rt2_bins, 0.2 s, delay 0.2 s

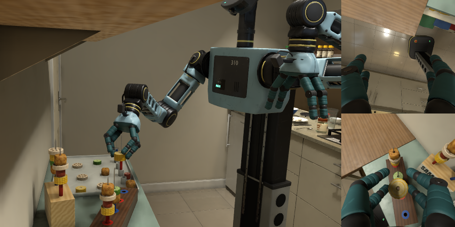R 551 16 233, 46 45 -77, 70 -71 0, 29, tips 19 -23 131, 19 23 131, -19 24 131, -19 -24 131. L 272 434 427, 0 0 -100, 0 -100 0, 112, tips 19 66 131, 19 -66 131, -19 -66 131, -19 66 131. Base. Camera 937 972 548, -50 -85 -18, -86 50 4

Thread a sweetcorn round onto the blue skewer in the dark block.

0 136 136 128 128 128 128 188 128 128 128 128 128 128 128 127 127 128 128 127 128 128 128 128 128 128 0 128 128 128 128 128 128 128 128 128 128 128 128 128 128 128
